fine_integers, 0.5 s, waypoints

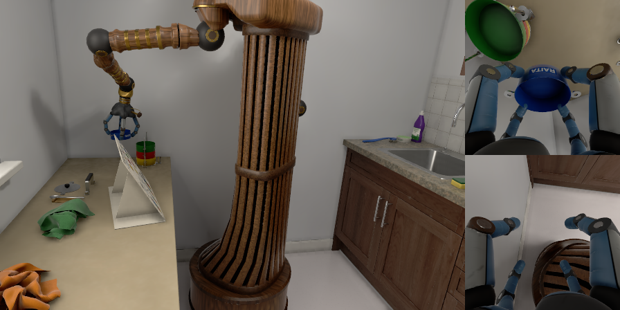R 39 -340 651, -37 -43 -83, -20 90 -38, 126, tips 0 -73 179, 73 0 179, 0 73 179, -73 0 179. L 681 265 992, 19 4 -98, -80 58 -13, 105, tips 0 62 178, 62 0 178, 1 -63 178, -63 1 178. Base. Camera -817 1411 1447, 52 -80 -30, -83 -55 5
3875,-34023,65094,1666,-26548,5843,12628,0,-7285,17924,7250,-12,17904,33,7303,17918,-7271,-23,17920,68055,26504,99227,-13546,26163,-738,10520,0,6226,17827,6162,-24,17823,81,-6254,17811,-6342,58,17832,0,0,0

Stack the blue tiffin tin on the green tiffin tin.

3885,-34050,65088,1667,-26553,5840,12613,0,-7286,17928,7242,-12,17912,32,7250,17826,-7263,-22,17927,60569,17904,103227,-17462,23345,-318,9059,0,4383,17367,3425,-31,17067,-213,-3453,17111,-3397,40,17061,60,-12,-6
